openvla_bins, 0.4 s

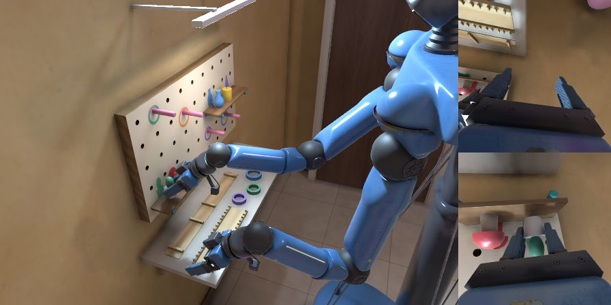R -194 119 1149, -73 50 47, -16 54 -82, 41. L -81 292 973, -67 39 63, -41 51 -75, 90. Base. Camera 949, -5 -84 -54

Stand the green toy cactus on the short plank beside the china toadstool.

123 136 137 128 128 128 94 128 128 128 128 128 128 244 128 128 128
